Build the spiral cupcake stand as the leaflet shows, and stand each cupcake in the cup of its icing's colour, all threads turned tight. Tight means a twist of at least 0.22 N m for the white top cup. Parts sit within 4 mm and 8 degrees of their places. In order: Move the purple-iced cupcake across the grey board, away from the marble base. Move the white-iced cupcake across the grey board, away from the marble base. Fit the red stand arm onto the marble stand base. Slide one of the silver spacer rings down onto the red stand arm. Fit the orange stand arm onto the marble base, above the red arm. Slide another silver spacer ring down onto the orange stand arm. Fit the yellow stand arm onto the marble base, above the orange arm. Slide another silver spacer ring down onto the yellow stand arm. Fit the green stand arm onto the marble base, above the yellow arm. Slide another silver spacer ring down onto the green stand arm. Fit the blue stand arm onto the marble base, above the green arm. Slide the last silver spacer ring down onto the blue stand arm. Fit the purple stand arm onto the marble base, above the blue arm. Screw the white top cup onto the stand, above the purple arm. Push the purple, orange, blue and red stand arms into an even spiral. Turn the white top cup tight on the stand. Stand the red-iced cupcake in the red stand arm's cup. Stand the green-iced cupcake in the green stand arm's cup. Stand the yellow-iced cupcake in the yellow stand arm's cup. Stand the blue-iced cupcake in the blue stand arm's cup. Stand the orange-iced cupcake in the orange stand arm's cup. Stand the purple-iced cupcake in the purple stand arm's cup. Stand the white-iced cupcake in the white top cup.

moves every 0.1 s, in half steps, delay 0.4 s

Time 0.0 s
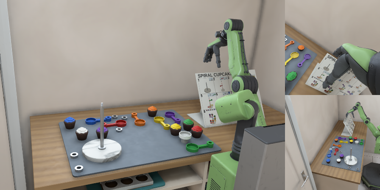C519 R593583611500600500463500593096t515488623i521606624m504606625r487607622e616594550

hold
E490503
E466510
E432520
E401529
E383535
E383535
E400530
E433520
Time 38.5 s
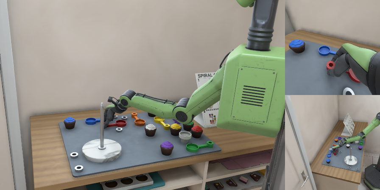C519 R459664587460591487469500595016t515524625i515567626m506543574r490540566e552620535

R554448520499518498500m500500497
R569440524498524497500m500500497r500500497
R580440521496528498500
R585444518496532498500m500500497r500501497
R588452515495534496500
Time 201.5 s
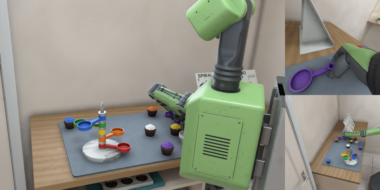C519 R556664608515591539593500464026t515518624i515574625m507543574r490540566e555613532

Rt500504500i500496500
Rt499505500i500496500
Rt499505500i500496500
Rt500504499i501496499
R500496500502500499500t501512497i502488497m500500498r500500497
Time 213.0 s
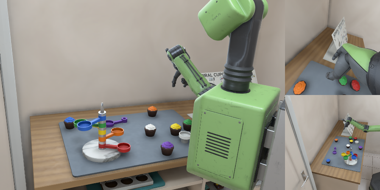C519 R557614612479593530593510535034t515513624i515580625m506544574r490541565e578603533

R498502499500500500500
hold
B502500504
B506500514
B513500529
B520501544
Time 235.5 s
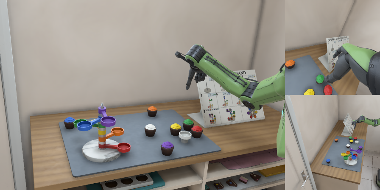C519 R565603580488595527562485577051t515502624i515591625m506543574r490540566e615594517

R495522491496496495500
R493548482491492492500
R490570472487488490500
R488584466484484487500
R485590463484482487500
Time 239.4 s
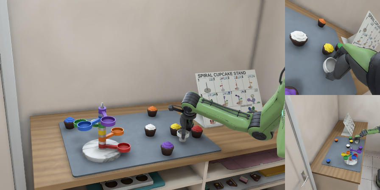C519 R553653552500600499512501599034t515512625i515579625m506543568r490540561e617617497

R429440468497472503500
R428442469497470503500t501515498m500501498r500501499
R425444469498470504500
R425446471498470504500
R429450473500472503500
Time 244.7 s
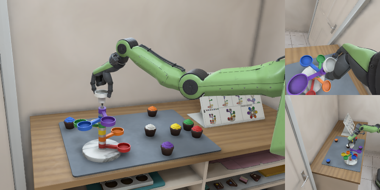C519 R463602526500600500412500548035t516512625i515579625m506545563r490543556e548575484

R500512500
Rt500515498
hold
hold
Rt501508499i501492499m500500501r500500501
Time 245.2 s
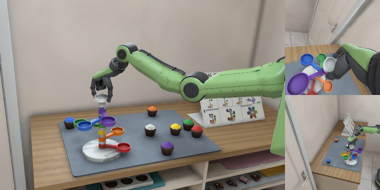C519 R463605526499600500412499548035t516512625i515579625m506545563r490543556e548577484

Rt500496500i500504500m500500502r500499502
Rt498495500i502505500m500500503r500499503
Rt490497500i509503500m500500503
Rt482502500i517498500r500500502
R501498499t479507500i521493500m500500502
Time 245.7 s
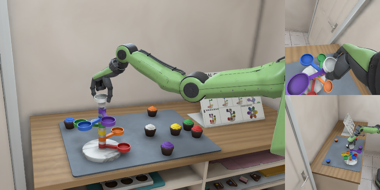C519 R463606526499600500412499548036t517512624i515579625m506545563r490543556e548577484

Rt484509499i515491500r500500501
Rt495512500i505489499m500500502r500500501
Rt505516501i495485498
Rt510518501i491484497r500500501
Rt513514502i492487498
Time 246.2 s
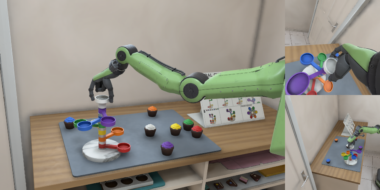C519 R464607526500600500412500548036t497511624i535579626m506544567r490543560e549577484

Rt513512501i491488498
Rt515512501i490489498m500500501r500500501
Rt516513499i489489497
Rt516513499i488489497
Rt516515498i488488497
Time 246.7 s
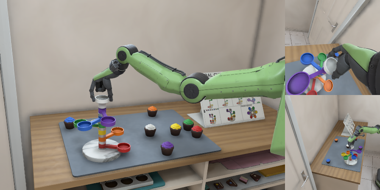C519 R464607526500600500412500548026t496518625i536571625m506544569r490543561e549577484

Rt516516497i489487497
Rt514518497i491485497
Rt511519497
Rt504500500i496502500
Rt502497500i499505501
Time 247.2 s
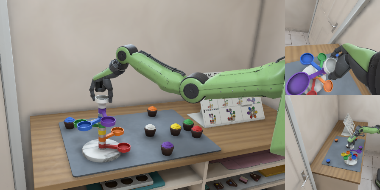C519 R464607526500600500412500548034t509512625i523577626m506544570r490543562e549577484

Rt500496500
Rt494497500i506503500
Rt483500500i515499500
Rt476506500i522495500
Rt479509499i521492500
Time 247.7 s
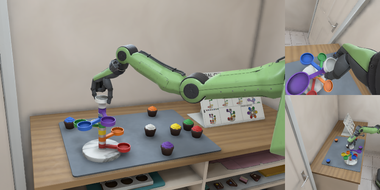C519 R464607526500600500412500548039t519510625i513581626m506544570r490543562e549577484

Rt490511499i511490499
Rt502514501i499487499
Rt509518501i492484497
Rt513515502i491487498
Rt513514501
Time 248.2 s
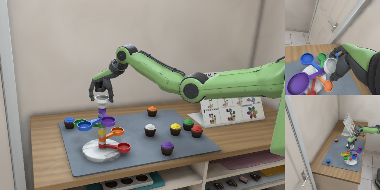C519 R464607526500600500412500548033t494513624i538577626m506544570r490543562e549577484

Rt513513500i490488497
Rt514513499i490488497
Rt514514499i488489497
Rt516515498i488488497
Rt516516498i489488497
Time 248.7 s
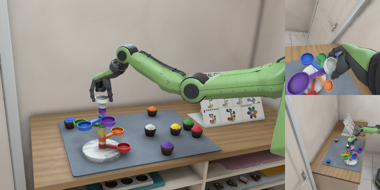C519 R464606526500600500412500548028t498516625i535572626m506544570r490543562e549577484

Rt514518497i490486497
Rt512518497i493485497
Rt505501499i494501500
Rt502498499i498504500
Rt500496500i499505500
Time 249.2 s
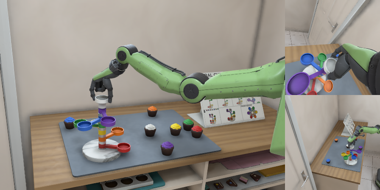C519 R463607526500600500412500548035t512511625i521577626m506544570r490543562e549577484

Rt496497500i503504500
Rt487499500i512501500
Rt478504500i520497500
Rt477508499i522492500
Rt485510499i515491500
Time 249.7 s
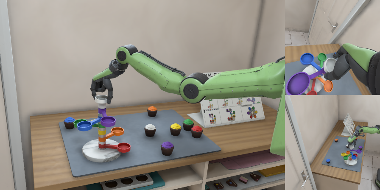C519 R464607526500600500412500548040t520509625i513582625m506544570r490543562e549577484

Rt497513500i504488499
Rt506516501i494485498
Rt510518501i491484497
Rt513513502i492488498
Rt514512501i491488498
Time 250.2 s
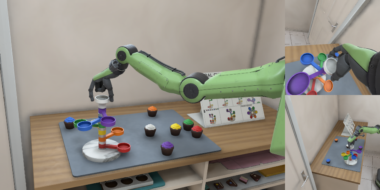C519 R464607526500600500412500548030t493515624i538575625m506544570r490543562e549577484

Rt515512500i490489497
Rt515513499i488489497
Rt516513499i488488497
Rt516515498i488488497
Rt516516497i490486497
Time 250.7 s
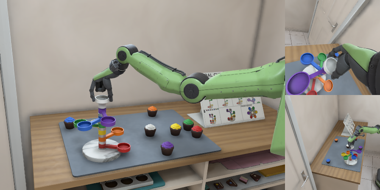C519 R464606526500600500412500548027t498516625i535573626m506544570r490543562e549577484

Rt514518497i492485497
Ri495484498
Rt503499500i496502500
Rt501496500i499505500
Rt499496500
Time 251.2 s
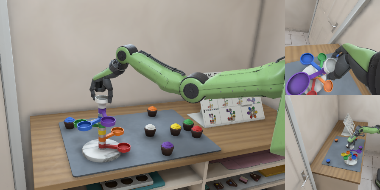C519 R464607526500600500412500548035t514512625i518578625m506544570r490543562e549577484

Rt492497500i508503500
Rt482501500i518499500
Rt476506499i523494500
Rt480510499i518491500
R500500500t492512500i508489500
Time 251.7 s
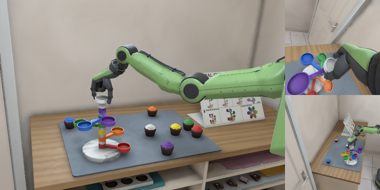C519 R463607526500600500412500548040t519508625i513582625m506544570r490543562e549577484

Rt503515501i497486499
Rt510518501i492484497
Rt514515502i492487498
Ri491488497
Rt514512500i490489497
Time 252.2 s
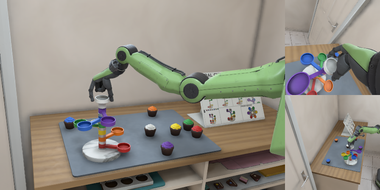C519 R464607526500600500412500548027t493516624i538571625m506544570r490543562e549577484

Rt515513500i489489497
Rt516513499i489488497
Rt516514498i488488497
Rt516516497i489487497
Rt515518497i490486497
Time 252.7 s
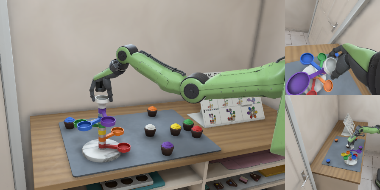C519 R464607526500600500412500548029t499516625i533573625m506544570r490543562e549577484

Rt512518497
Rt505501500i495501500
Rt502497500i498504500
Rt500496500i499505500
Rt495497500i504504500
